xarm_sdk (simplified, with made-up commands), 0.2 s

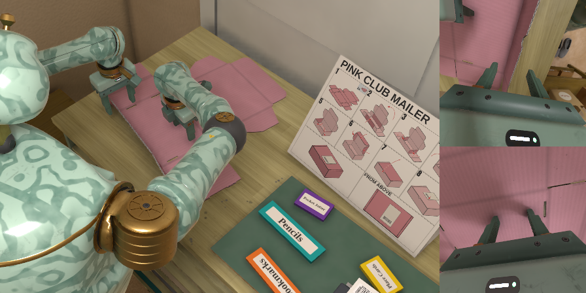R 546 -43 16, 9 -5 -99, -47 -88 0, 59. L 493 118 100, 1 -2 -100, -88 47 -2, 62. Base. Camera -289 -522 1118, 58 25 -78, 41 -91 0
right.set_servo_cartesian([546.3, -42.5, 15.5, -179.8, -6.0, -28.3])
right.set_gripper_position(457)
left.set_servo_cartesian([492.7, 117.7, 100.2, -179.0, -0.8, -117.9])
left.set_gripper_position(477)
base.move(0.0, 0.0, 0.0)

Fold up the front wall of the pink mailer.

right.set_servo_cartesian([542.1, -42.3, -1.9, -179.7, -5.3, -28.0])
right.set_gripper_position(459)
left.set_servo_cartesian([495.5, 119.6, 71.8, -180.0, 0.2, -119.0])
base.move(-0.1, 0.0, 0.0)
